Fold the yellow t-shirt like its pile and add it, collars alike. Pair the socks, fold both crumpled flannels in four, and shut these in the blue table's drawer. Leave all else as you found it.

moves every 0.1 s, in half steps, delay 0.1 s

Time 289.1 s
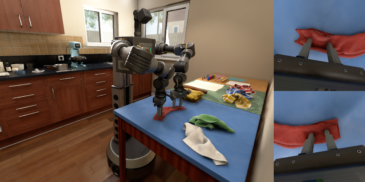C519 R538607433504600499457501409030e501516390 L574607463501600496404500470042e599508512

R484504483499490502500 L477504495500490500500
R490504489500494500500 L488504500
hold
L498504499
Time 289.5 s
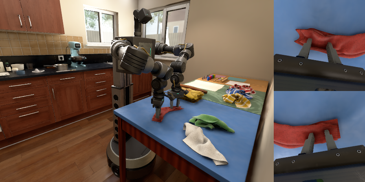C519 R536607431504600499462500407030e497516389 L571607463502600495406500466042e597508511

hold
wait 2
B500500491
B500500475
R497504498 L498504496 B500500457
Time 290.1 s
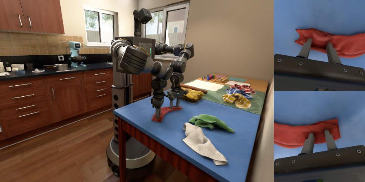C519 R534607430504600498460500408030e493516388 L570608462502600495405500468042e596508508

R493504496 L494504494 B500500444
B500500437
B500500439
B500500449
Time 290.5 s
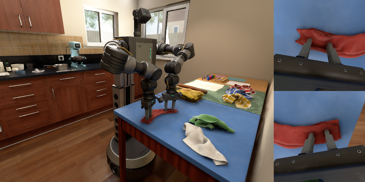C519 R514607424504600498446500416030e466516390 L554608449501600495401500484042e588508490

L502504501499500502500 B500500463
B500500482
L503504499
R503504499 L504504500
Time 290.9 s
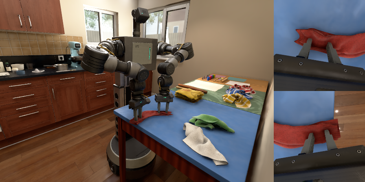C519 R503607422504600497438500421030e455516392 L545607444500600495400500493042e585508483

hold
L503504499
hold
hold
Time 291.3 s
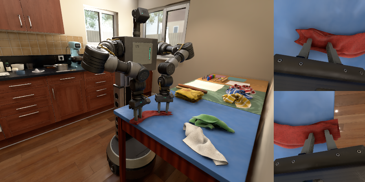C519 R504607422504600497439500421030e456516392 L546607444500600495400500493042e585508484

R499500497 L499500497
R496500495e496490500 L496500495
R491502492e491486499 L492502490
R486502489e487482499 L488502488
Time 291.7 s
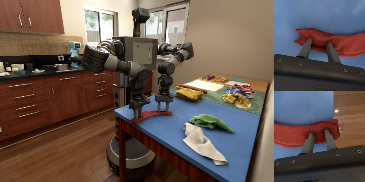C519 R503607422504600498439500421030e455514392 L545607444500600495400500493042e584508483

R485502486 L487502487
R487502487 L486502489
R489502491 L487502490
R492502493 L491502492
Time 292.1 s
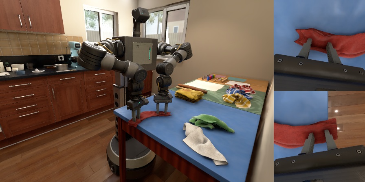C519 R501607420504600498439500421030e452513392 L543607441500600495400500493042e581509482

R496502495
hold
L502502501
hold
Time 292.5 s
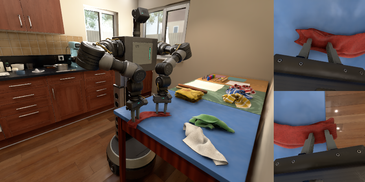C519 R500607419504600498439500421030e451513392 L542607441500600495400500493042e580509482

hold
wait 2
R500482500500506500540 L500480500500500500497
R498464496498510499500 L502460501
R494456494503516495500 L504444500500494500500
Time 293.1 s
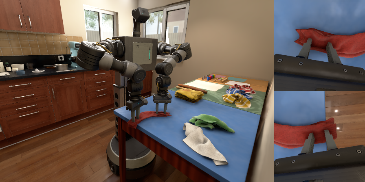C519 R500605419504600498437500423042e450511392 L542605441500600495400499493042e581506482

R491462495509520489500 L509442505502488501500
R486470492517524484500 L515444507503482499500
R484478488518524483500 L523450509504480500500
R479482485520524482500 L533458511504480500500
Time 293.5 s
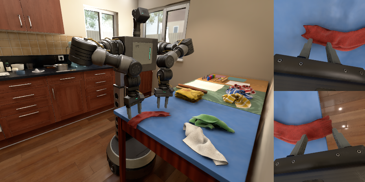C519 R498598417511599503427511432070e436508393 L544594442500600496401500484039e584499484

R479486485519522481500 L541464513504480500500
R479488485519522481500 L546466516504480500500
R479492485519522481500 L548468517502480501500
R481494486519518481500 L551470519502478501500e538460526
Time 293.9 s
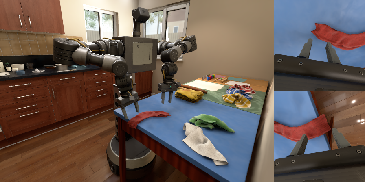C519 R494596414525596513420528446070e417509399 L552587444500600499404500471039e592495487

R482498487520514479500 L556470520503476499500e536456526
R483502490516508477500 L564470522503472499500e542466530
R483504490516504474500 L573470523502470501500e554478538
R482510491514500473500 L582470526500468500500
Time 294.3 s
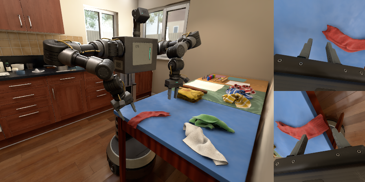C519 R490595412540589522422545458070e404511405 L563581448500600500411500455039e601488494

R483512490515500472500 L590470529500468500500
R482516491515500472500 L596472530500468500500e558470554
R483518490515500472500 L602472532502468501500e554462558
R485518491514500473500 L604476533502468501500e553468560
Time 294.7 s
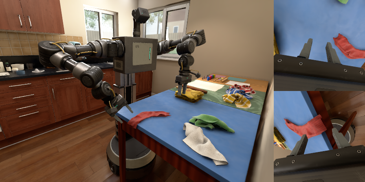C519 R487598410556577530432563463070e397513411 L581575454500600499423500436039e613482504

R487518494516502474500 L601480533500468500500
R492516498516502474500 L601486531500466500500
R497516498514500473500 L598490531500466500500
R500514500512500477500 L591494532498468503500
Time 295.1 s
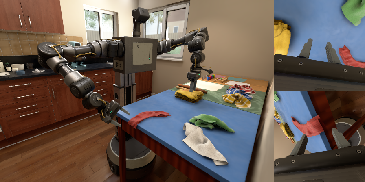C519 R485601409568563537444578471070e396516412 L601572460500600499439499421039e622481515

R502512501510500480500 L585498530496468507500
R503510502508500484500 L581500528495468509500
R503510502508500486500 L579500527494468510500
R505512503508502486500 L579500527492468509500
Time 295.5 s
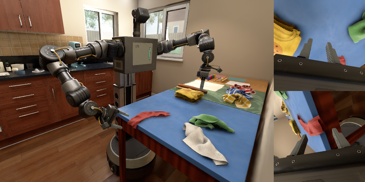C519 R485604409576551541455586476070e398519411 L618571465495600496458495409039e631483527

R505512503508502486500 L577500528492468509500
R506510506507500485500 L567500524494472510500
R505506503506500487500 L558500521495476509500e518506539
R505506503505500491500 L543500514496482507500
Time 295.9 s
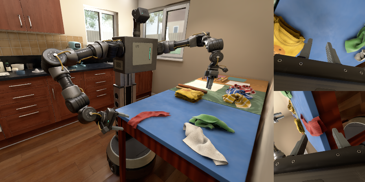C519 R486606410580541543464591480070e400523410 L632571470489599490478488403039e637486537

R505504503503500495500 L532498512496486502500
L515500507
hold
L500500500500500500500
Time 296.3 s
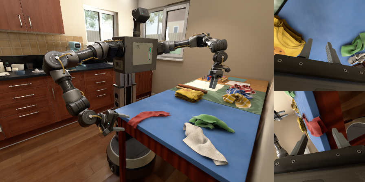C519 R487606410581538544467593482070e401524410 L638571472489599487486486402039e638486541

hold
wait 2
R503504502503500495512
R510510503506500490500
R518514509509500485500
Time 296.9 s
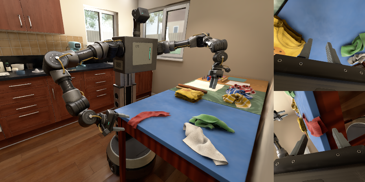C519 R487607410582536544468593483071e402526410 L638571472489599487486486402039e638486540

R524512510509500485500
R528508515507500488500
R529502518503500490500
R527502517501500494500
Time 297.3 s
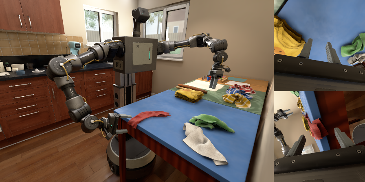C519 R492609412585526546477597488082e405533409 L638571472489599487486486402039e638486540

R526500516503500495500
R521500512e512508496
R514500511e510504495
R509498505e508500495
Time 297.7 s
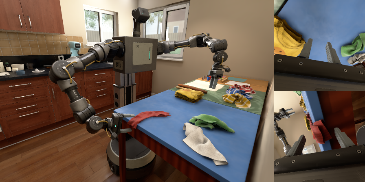C519 R497609415585523547480597490082e408535408 L638571472489599487486486402039e638486540

hold
hold
L500500500
hold
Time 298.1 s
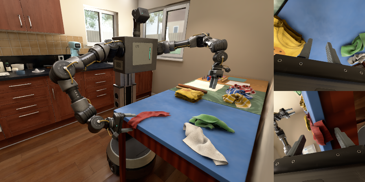C519 R497609415585523547480597490082e408535408 L638571472489599487486486402039e638486540

hold
R498498499499500497495
hold
R497496498
R497494498500502500495
R497494498
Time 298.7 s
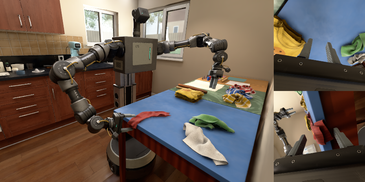C519 R497609415586522547481598489073e407534408 L638571472489599487486486402039e638486540

R497494501500500500495
R498494499
R498494499500500500495
R498496499
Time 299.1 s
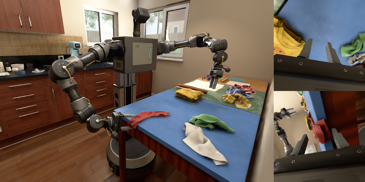C519 R496607415586522546481598489063e407534408 L638571472489599487486486402039e638486540

R498496499500500500495
hold
R500500500500500500495
hold
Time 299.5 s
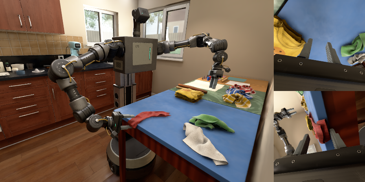C519 R496607415586522546481598490053e406533409 L638571472489599487486486402039e638486540

R499500502500500500495
hold
R500500500500500500495
hold
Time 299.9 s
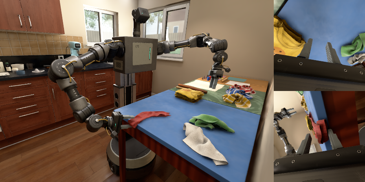C519 R496607415586522546481598490043e406533409 L638571472489599487486486402039e638486540

R502500501500500500495
hold
R500498500500500500495
hold
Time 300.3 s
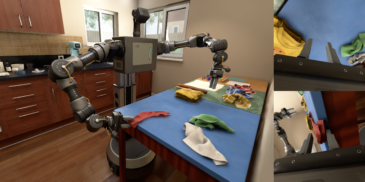C519 R496607415586522546481598490033e406533409 L638571472489599487486486402039e638486540

R500500500500500500495
hold
R500500500500500500495
hold
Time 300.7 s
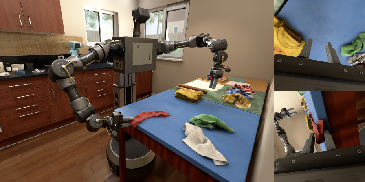C519 R496607415586522546481598490023e406533409 L638571472489599487486486402039e638486540

R500500500500500500495
hold
R499500502500500500495
hold
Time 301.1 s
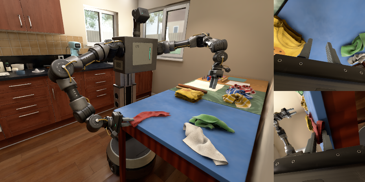C519 R496607415586522546481598490013e406533409 L638571472489599487486486402039e638486540

R500500500500500500496
hold
R500500500500500500497
hold
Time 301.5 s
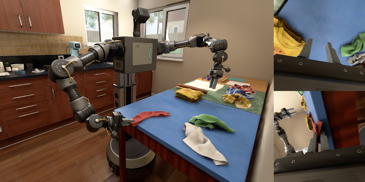C519 R496607415586522546481598490006e406533409 L638571472489599487486486402039e638486540

R500492500498500503500
R502484501495500509500
R503470502490500517500
R507460504484500526505
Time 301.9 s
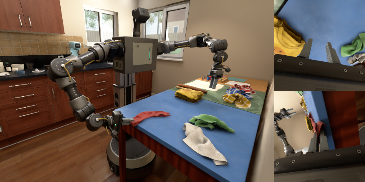C519 R496605415585526546477597488006e404529408 L638571472489599487486486402039e638486540

R510454506484500530500
R512452507483498532500
R515454509483498532500
R522454511483498532500
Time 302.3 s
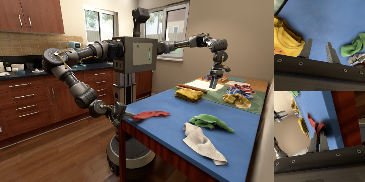C519 R498596416578547541459588478006e400518409 L638571472489599487486486402039e638486540

R527456514483500532500
R530458516483500532500
R534460518483498532500
R538462518483498532500
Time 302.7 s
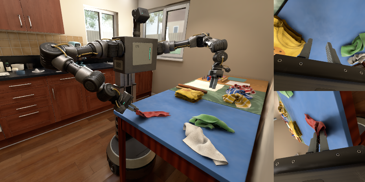C519 R504588419566566535442575468006e403513406 L638571472489599487486486402039e638486540

R541466520483500532500e578470456
R543470521483500532500e595462452
R545474522483500532500
R547478524483500532500
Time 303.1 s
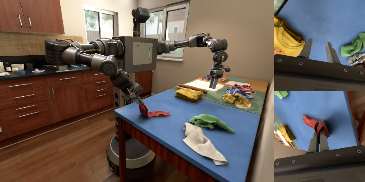C519 R512582422550582527428557461006e420507398 L638571472489599487486486402039e638486540

R548480525481500531500
R548486525481500531500
R550492526483500532500
R550498526483500532500
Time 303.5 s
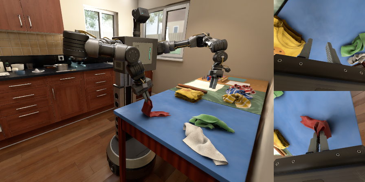C519 R521578427532593516418536455006e448498392 L638571472489599487486486402039e638486540

R550502526483500532500
R548504525483500532500
R547506524483500532500e653458541
R546510525483500532500e653448560
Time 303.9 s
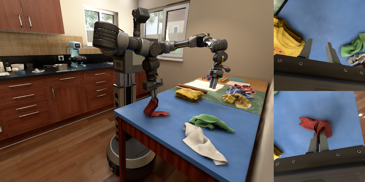C519 R531579432511599506413512453005e479491397 L638571472489599487486486402039e638486540

R544514524483500532500e646452572
R542520523483500532500e640464582
R539524521481500531500e631480589
R536528517482498529500e621490594
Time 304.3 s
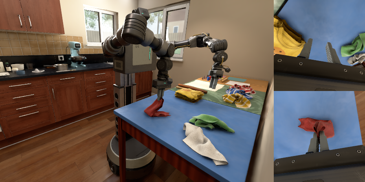C519 R539582436489599494413488453005e506483412 L638571472489599487486486402039e638486540

R532532517482498529500e611508595
R529534513483500532500e602526594
R525540513484500530500e589544589
R522546511484500526500
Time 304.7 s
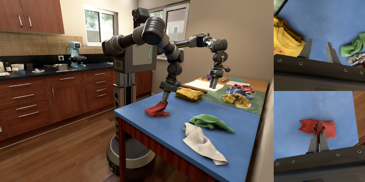C519 R545588439468593483418464455005e527487430 L638571472489599487486486402039e638486540

R517548510488500521500
R512548507490500517500
R507540504493500512500
R503534502495498509500
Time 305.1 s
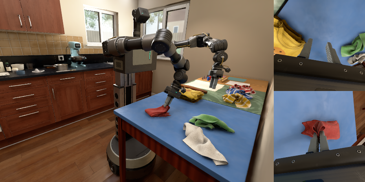C519 R549598441456587477424450459005e537498442 L638571472489599487486486402039e638486540

R502522501
R502510501497500501500
R500502500
hold
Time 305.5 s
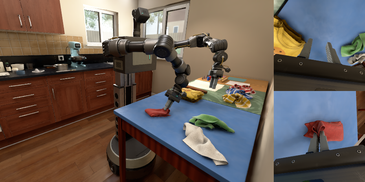C519 R549601441454585474425447459005e538501445 L638571472489599487486486402039e638486540

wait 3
R498500499
hold
R498500499
hold
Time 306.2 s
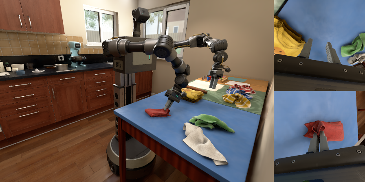C519 R549601441454585474425447460005e538501445 L638571472489599487486486402039e638486540

hold
R498500499500500500517
hold
hold
hold
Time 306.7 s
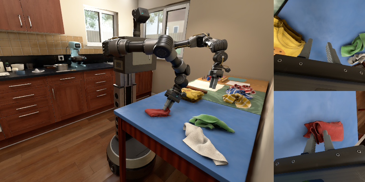C519 R549602441454585474425447460022e538501444 L638571472489599487486486402039e638486540

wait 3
R505496503
R513492506503500499500
R522484511506500494500
R525478513508500486500
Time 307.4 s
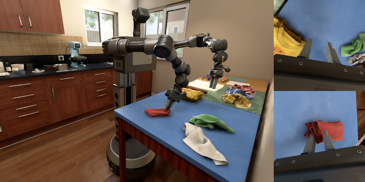C519 R551601442454585475425448459022e538500445 L638571472489599487486486402039e638486540

R526476511510500480500
R521474508512500477500
R511468505515500476500
R500464500516502474500
